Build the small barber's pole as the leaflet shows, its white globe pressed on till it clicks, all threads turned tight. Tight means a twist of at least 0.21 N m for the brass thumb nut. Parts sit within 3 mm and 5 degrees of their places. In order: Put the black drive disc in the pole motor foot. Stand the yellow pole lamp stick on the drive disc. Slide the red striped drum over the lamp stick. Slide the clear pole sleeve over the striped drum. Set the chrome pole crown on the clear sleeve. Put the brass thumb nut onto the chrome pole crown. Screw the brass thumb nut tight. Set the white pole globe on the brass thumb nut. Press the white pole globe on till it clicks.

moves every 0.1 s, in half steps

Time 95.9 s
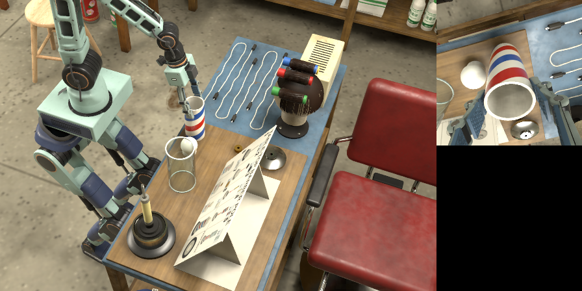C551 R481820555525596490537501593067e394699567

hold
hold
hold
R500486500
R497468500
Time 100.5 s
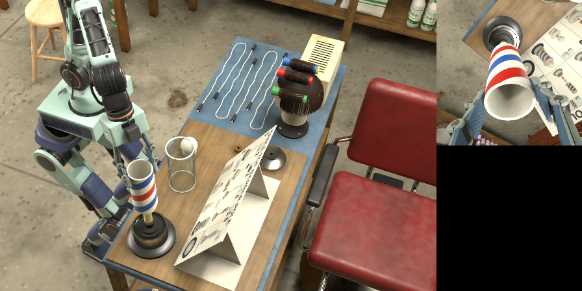C551 R450775452516596478579501561067e409702550

R500582500
R500582500
R499578502
R499562502
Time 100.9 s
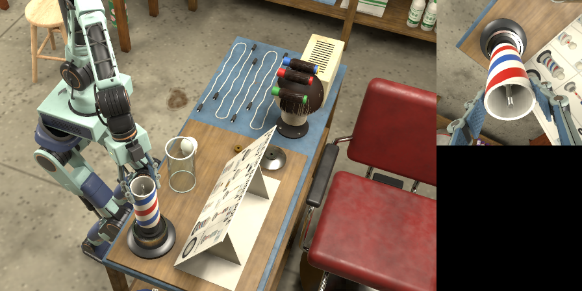C551 R450793452516596478579501561067e412703548

R502544501
R500532500e517506496
R500522500
R500516500
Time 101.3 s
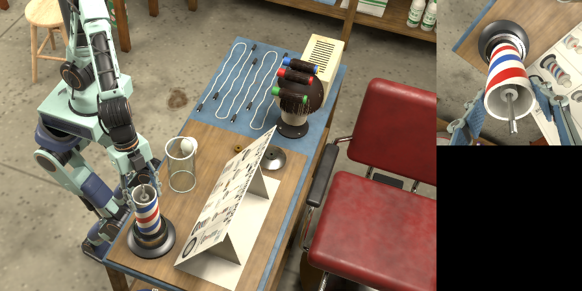C551 R450801452516596478579501561067e415704547

R500514500
hold
hold
R499502502500500500521
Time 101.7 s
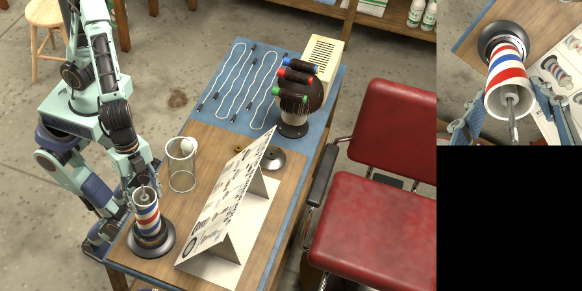C551 R450803452516596478579501561067e415704546

hold
R500500500
hold
R500498500
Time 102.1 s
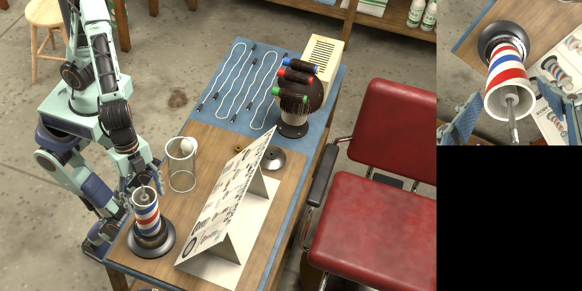C551 R450803452516596478579501561088e415704546

R501486498
R500472500
R498452506
R494440516
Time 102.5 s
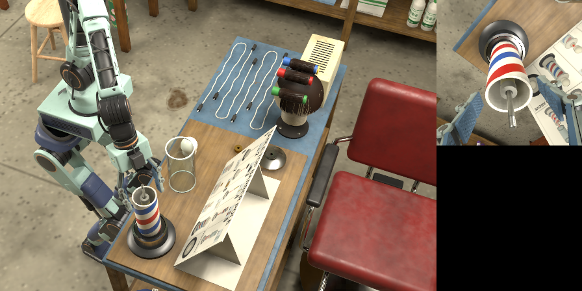C551 R450797452516596478579501561088e413704548

R488444535498498499500
R485462556498496499530
R492484578498494499500
R504500592498492499500
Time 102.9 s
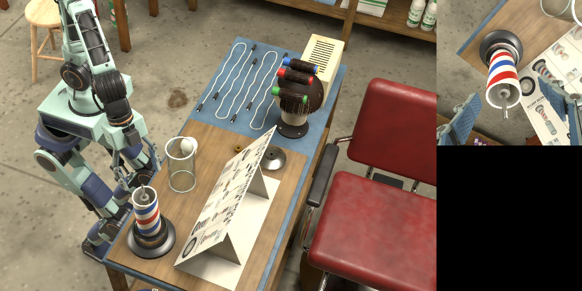C551 R448788464518596477578501563097e399700557

R520512595497492497500
R534520591497492497500
R545526588498490496500
R551526582500490497500
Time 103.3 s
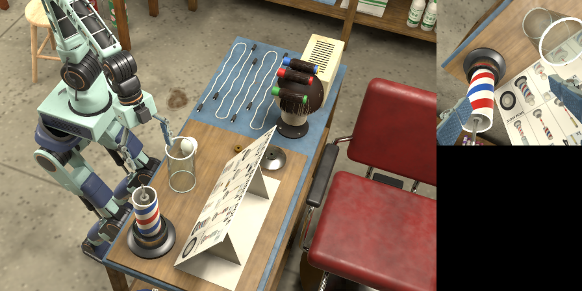C551 R455792484522594475573501568118e385699565

R552528580500492497500
R552530580498492496500
R542528574498492499500
R531524562498494499500
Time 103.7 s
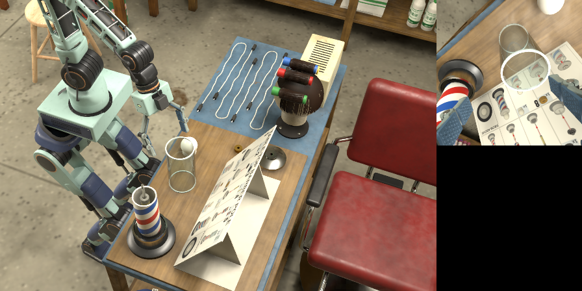C551 R465799501524594475569502572118e382700567

R520520541
R509516524
R503510508
hold
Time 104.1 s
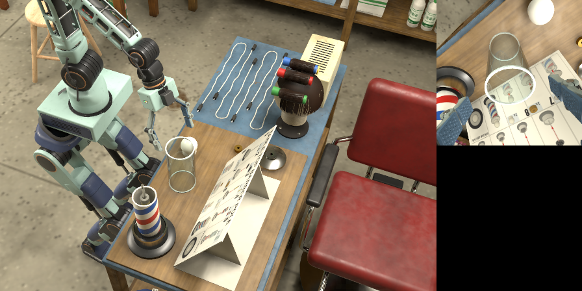C551 R468802507525593474568502573118e382700567

hold
hold
R503508497
R505520494
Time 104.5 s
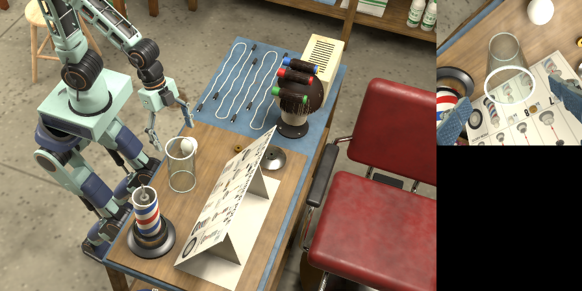C551 R468803507525593475568501573118e383699567

R509536489
R513546488
R513544488
R509536489
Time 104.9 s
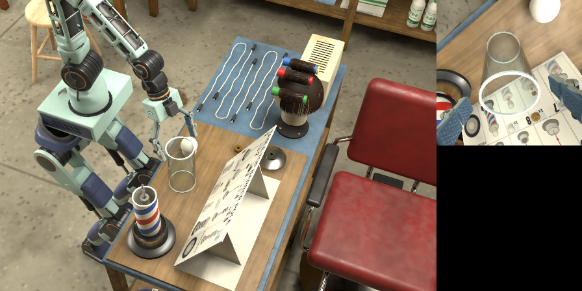C551 R471812505525594475568501573118e392699564

R505524494
R504518495
hold
hold
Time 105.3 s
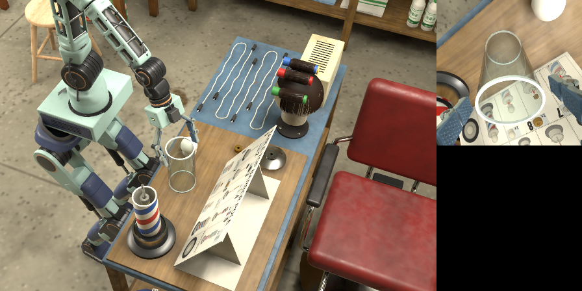C551 R472816504525593475568501573118e396699563

hold
hold
R500500500501500498468
hold
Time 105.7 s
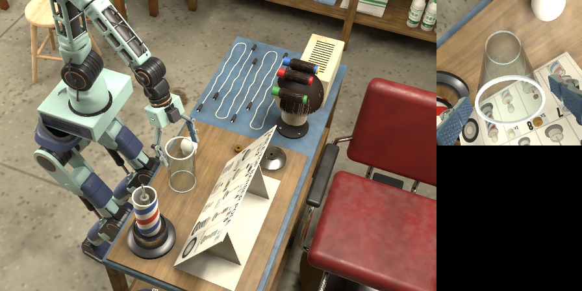C551 R472816504526593475568501573118e395699563

R500500500
hold
hold
hold
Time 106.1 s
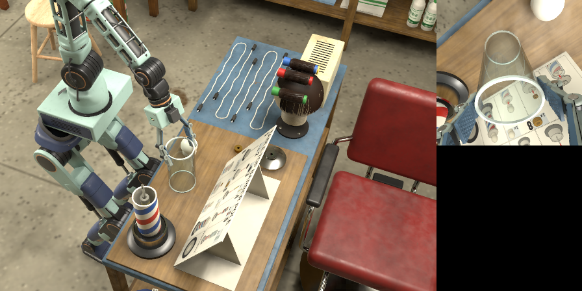C551 R472815504526593475568500573089e395699563

hold
R500500500500500500496
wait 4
R500488500
R500470500
R500444497
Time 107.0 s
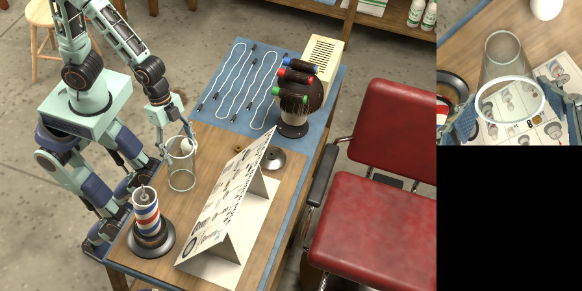C551 R472813504526593475568500573089e393699563

R498422496
R497406492
R495402488
R493402481
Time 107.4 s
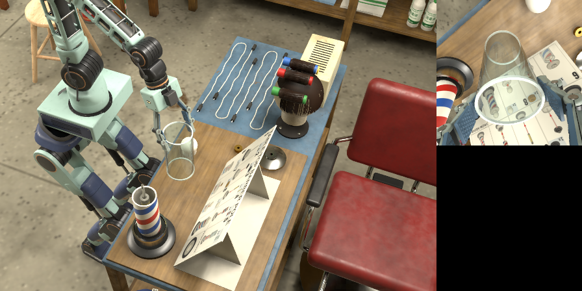C551 R471796502526593475568500573089e385699566

R491402476500502500500
R490406472
R490406469498504499500
R486408464498504499500
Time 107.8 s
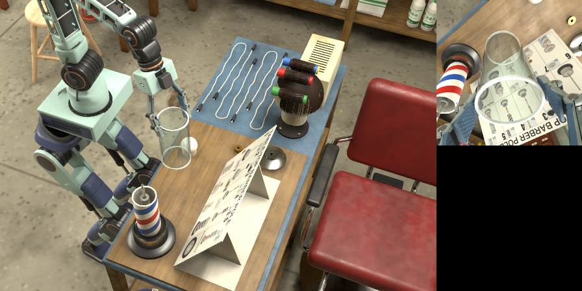C551 R469772496525593475570500572089e382700567

R485410460500504500500
R481414454500504500500
R480418450498506499500
R476422442497506500500
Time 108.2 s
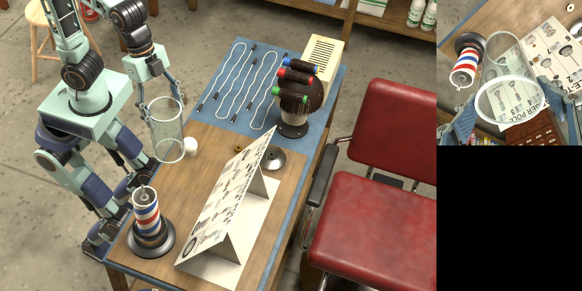C551 R465753486525594475572500569089e386699565

R475430435499506502500
R471438427499508502500
R468450421498510499500
R465466416498510499500
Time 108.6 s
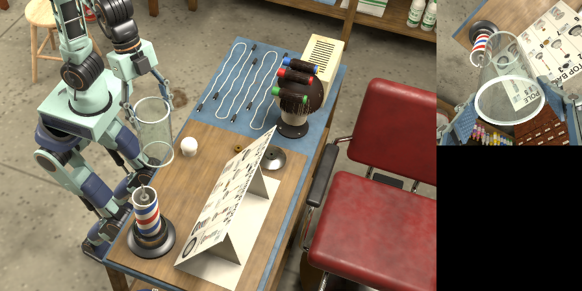C551 R458739470523594474576500565089e397699560

R465484413497510500500
R470502423497508500500
R475516438
R482522460497502500500
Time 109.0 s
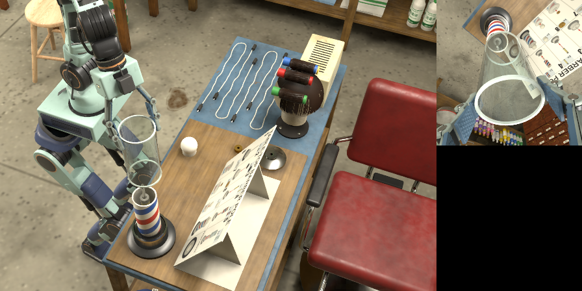C551 R451739454522594472579500561089e406701551

R493518481
R498510496
hold
hold
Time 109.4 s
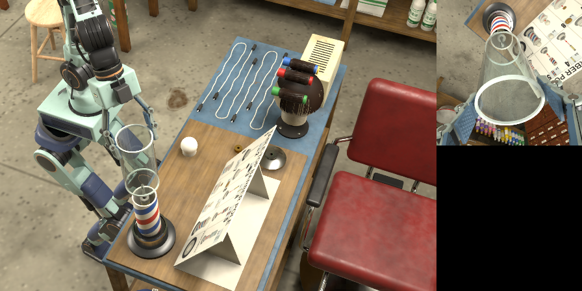C551 R450742451521593471580501561089e406702551

hold
R500512500502502501500
R500530500503502503500
R500554500
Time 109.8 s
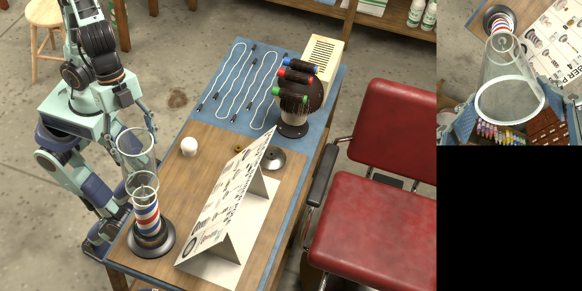C551 R451747451520594472580501560089e407702551

R500570500
R499578502
R500584503
R500584500
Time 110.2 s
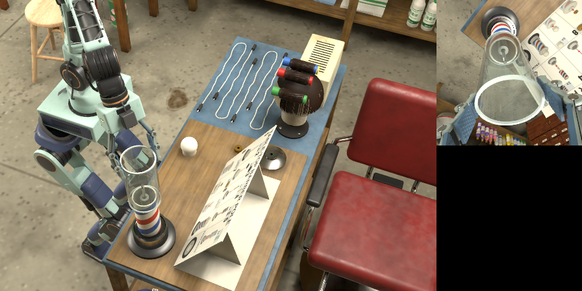C551 R451763451520594472580501560089e404701553

R500584500
R499586502
R499584502
R499582502
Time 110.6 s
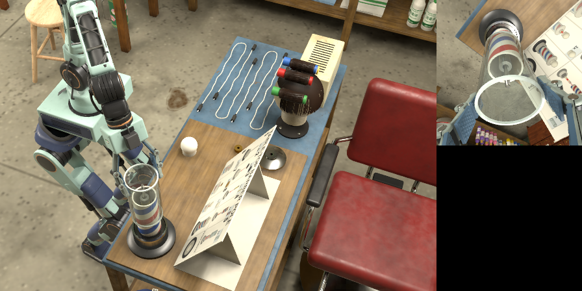C551 R450784452520594472580501560089e405701552

R500578500
R500564500e522506490
R500546500e519504493
R499532502
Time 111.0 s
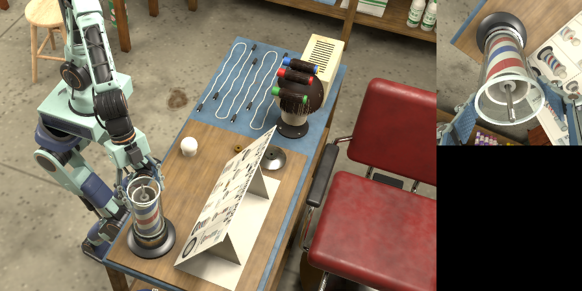C551 R450796452520594472580501560089e410702550

R499520502
R499514502
R500514500
hold
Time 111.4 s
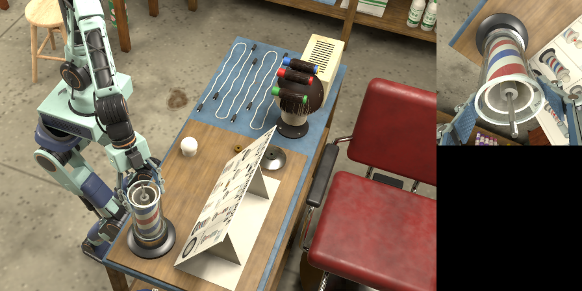C551 R450801452520594472580501560089e411703549

R500502500
hold
hold
R500502500500500500518
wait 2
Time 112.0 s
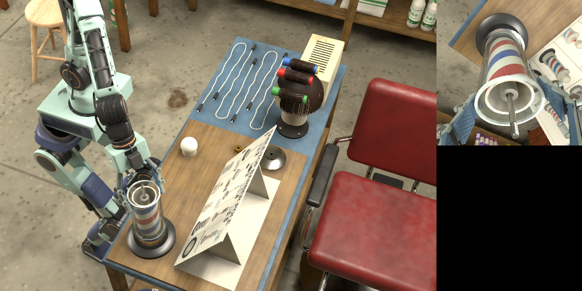C551 R450801452520594472580501560095e411703549

hold
hold
hold
R500492500
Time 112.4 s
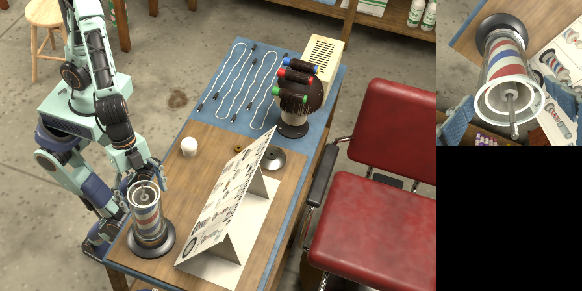C551 R450801452520594472580501560107e411703549

R500478500
R500458500
R502440501499500502500
R510428506497496503514
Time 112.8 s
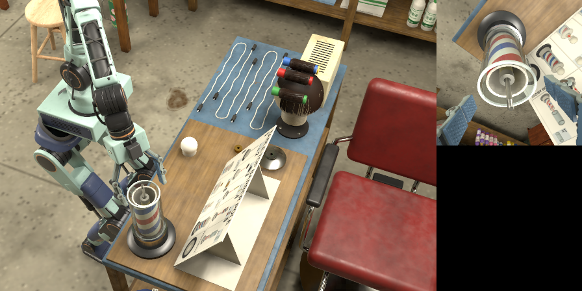C551 R451790452520594472580502560107e408702551

R521426513498486506500
R542432521499478507500
R566448534501472508500
R582466543502468510500
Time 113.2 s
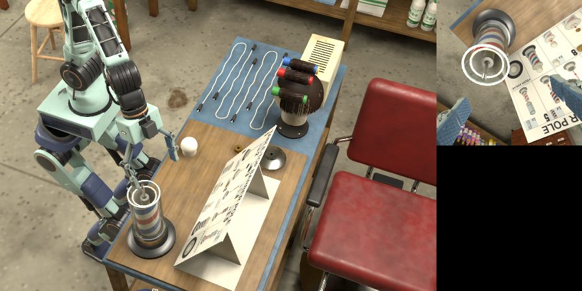C551 R462777458519595474567506574121e407701553

R588482548503466508500
R589492547503466508500
R587496547503466508500
R585500546502464507500
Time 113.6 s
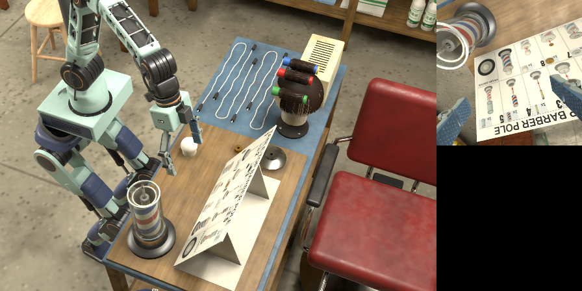C551 R481775468518597481545509589121e415703552

R584504544501464508500
R584506544501464508500
R582508543501466508500
R582508546499466510500
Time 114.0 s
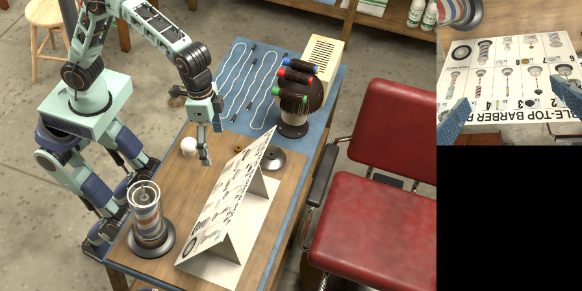C551 R499776477515598486519511598121e425707550

R584510547499466510500
R584512547499466510500
R582512546498464511500
R582516549496466510500
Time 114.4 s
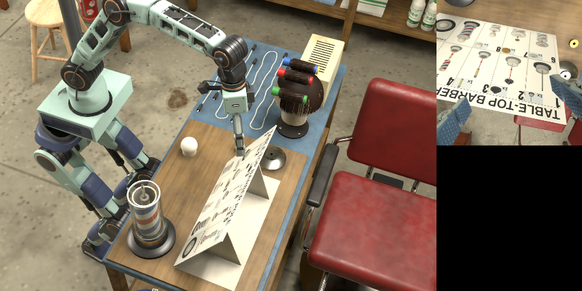C551 R517778488510599488492512599121e438714547

R584520553496466510500
R583524554496466510500e571554504
R582530556496468510500e571560507
R572540561496470510500e563556507
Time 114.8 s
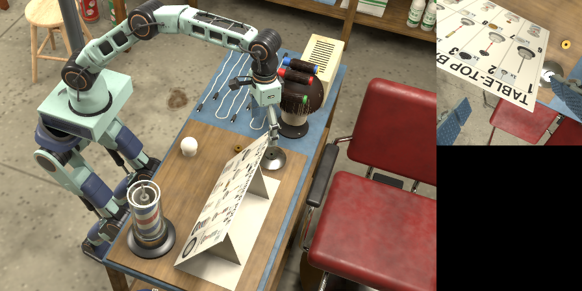C551 R536784500504599488467513593121e453726548

R561552564499474510500e552550511
R549564565501478508500
R537572564500484506500
R525578562503490503500
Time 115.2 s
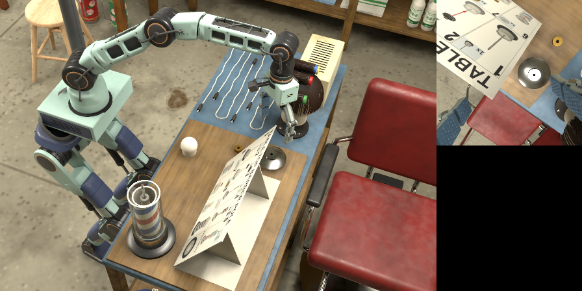C551 R545799514500599488452510587121e463735551

R515582559504496501500
R512586550506500500500
R508586542510500498500
R503586530510500498500
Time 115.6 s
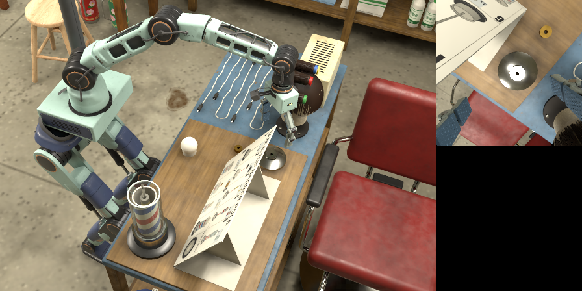C551 R548818524500600493451506587121e465736556

R501584520510500498500
R504578514510500498500
R503570505508500499500
R502558504506500500500
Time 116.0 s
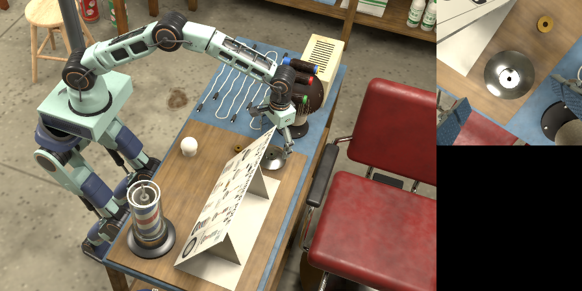C551 R548835527500600500451500587121e467740554

R500540503
R500520500
R498510499
hold
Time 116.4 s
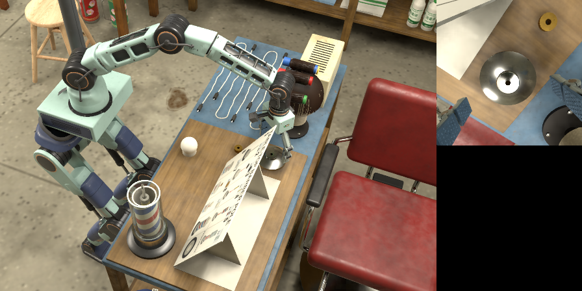C551 R548839527500600500451500587121e468742553

hold
hold
R501514498
R501532498
R500548500
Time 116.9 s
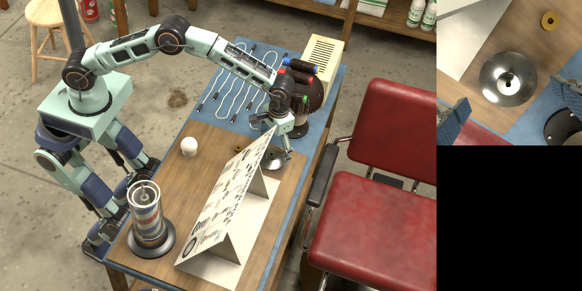C551 R548842527500600500451500587121e469743553

R500552500501502498500
R500544500
R500528500
R502512501
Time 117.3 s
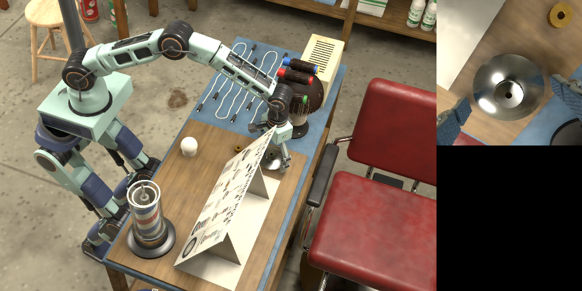C551 R548851527501600501452500588121e471747552

hold
hold
hold
R499500502500500500476
hold
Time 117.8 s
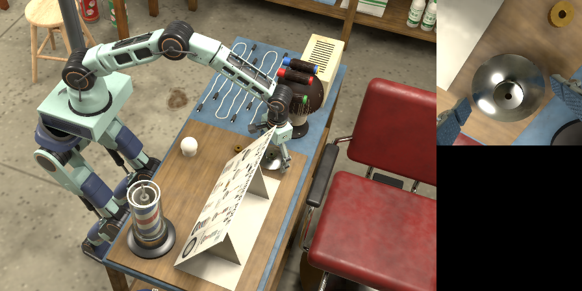C551 R548852527501600501452500588121e471747552

hold
hold
R500500500
hold
